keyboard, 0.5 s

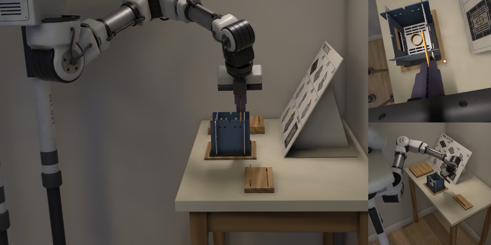R 134 347 1580, 5 88 47, 99 0 -11, 1. Base. Camera 495, -1 24 97, 100 5 0

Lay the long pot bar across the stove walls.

> a21 f9 w79 x1
